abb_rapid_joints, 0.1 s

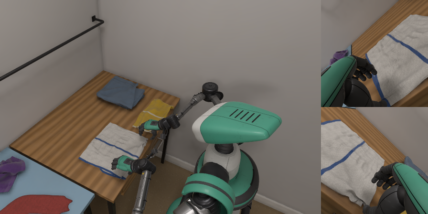R joints 91 62 -93 137 33 -73 79, 467 -131 911, 20 0 -98, 98 9 20, 50, tips 15 14 124, 21 80 125, 4 80 125, -13 80 122, -28 82 109. L joints 74 59 -77 136 28 -75 73, 473 117 909, 23 -3 -97, -97 12 -23, 58, tips 15 -10 124, 21 -83 125, 4 -83 125, -12 -84 122, -28 -86 109. Torso joints 218. Base. Camera 119 674 1952, 24 -70 -67, -91 -41 9
T_ROB_R: MoveAbsJ [91.2,61.8,-93.2,136.5,32.6,-73.0,78.8], vmax, fine, tool0;
T_ROB_R: g_MoveTo 50.3;
T_ROB_R: Set_thumb [15.4,14.4,124.3];
T_ROB_R: Set_index [21.0,79.7,125.0];
T_ROB_R: Set_middle [3.8,79.8,125.0];
T_ROB_R: Set_ring [-12.9,79.7,121.8];
T_ROB_R: Set_little [-27.6,81.7,109.0];
T_ROB_L: MoveAbsJ [73.7,59.4,-76.8,135.7,27.8,-74.6,72.6], vmax, fine, tool0;
T_ROB_L: g_MoveTo 58.1;
T_ROB_L: Set_thumb [15.0,-10.0,124.2];
T_ROB_L: Set_index [21.2,-83.3,125.1];
T_ROB_L: Set_middle [4.3,-83.0,124.9];
T_ROB_L: Set_ring [-12.4,-83.7,121.6];
T_ROB_L: Set_little [-27.6,-86.3,108.8];
Set_torso [218.5];
Set_base [0.0,0.0,0.0];

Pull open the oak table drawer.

T_ROB_R: MoveAbsJ [95.8,60.4,-91.1,133.7,44.8,-74.6,74.1], vmax, fine, tool0;
T_ROB_R: g_MoveTo 50.1;
T_ROB_R: Set_thumb [15.3,14.6,124.3];
T_ROB_R: Set_index [21.1,79.5,124.8];
T_ROB_R: Set_middle [3.8,79.9,124.9];
T_ROB_R: Set_ring [-13.6,78.9,121.7];
T_ROB_R: Set_little [-27.1,82.2,109.5];
T_ROB_L: MoveAbsJ [79.3,57.6,-75.2,132.7,40.1,-77.6,68.8], vmax, fine, tool0;
T_ROB_L: g_MoveTo 58.2;
T_ROB_L: Set_thumb [15.4,-9.7,124.5];
T_ROB_L: Set_index [21.1,-83.3,125.1];
T_ROB_L: Set_middle [4.3,-82.9,124.4];
T_ROB_L: Set_ring [-12.4,-83.8,121.6];
T_ROB_L: Set_little [-27.5,-86.4,108.8];
Set_base [0.1,0.0,0.0];
